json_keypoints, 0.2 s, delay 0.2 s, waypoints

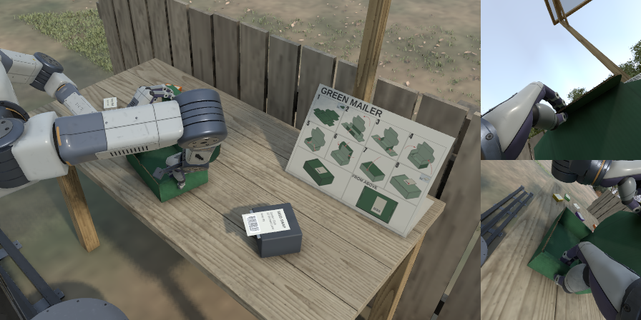R 471 -60 46, 4 8 -100, 7 99 8, 5, tips 14 37 124, 23 57 125, 6 58 124, -10 43 55, -22 42 51. L 558 90 236, 96 -2 -27, -27 0 -96, 0, tips 15 -41 124, 23 -55 125, 7 -55 125, -10 -42 56, -22 -42 51. Base. Camera 28 -958 956, 46 61 -64, 80 -61 -1
{"right": {"points": [466.7, -69.4, 165.3, 470.3, -72.3, 44.8, 472.2, -47.3, 46.9], "thumb": [14.4, 37.2, 123.6], "index": [22.9, 56.8, 125.2], "middle": [6.2, 57.9, 124.3], "ring": [-10.2, 43.1, 55.4], "little": [-22.1, 42.2, 51.1]}, "left": {"points": [442.0, 93.0, 268.5, 554.8, 90.3, 226.5, 560.2, 90.3, 245.7], "thumb": [14.9, -41.0, 124.0], "index": [23.1, -54.7, 125.5], "middle": [6.7, -54.7, 125.0], "ring": [-10.4, -42.0, 56.3], "little": [-21.9, -41.9, 50.8]}, "base": [0.0, 0.0, 0.000]}

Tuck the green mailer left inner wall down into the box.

{"right": {"points": [468.1, -69.2, 163.4, 471.5, -69.9, 43.0, 473.1, -49.4, 44.7], "thumb": [14.4, 40.2, 122.6], "index": [22.9, 54.8, 124.2], "middle": [6.2, 56.9, 123.4], "ring": [-10.4, 43.1, 55.5], "little": [-21.5, 42.2, 51.1]}, "left": {"points": [443.9, 92.9, 303.2, 546.6, 90.5, 240.3, 555.6, 90.4, 258.2], "thumb": [14.9, -44.0, 123.0], "index": [23.1, -52.7, 124.5], "middle": [6.7, -52.7, 124.0], "ring": [-9.6, -41.4, 56.9], "little": [-21.5, -41.9, 50.6]}, "base": [-0.1, -0.2, 0.000]}
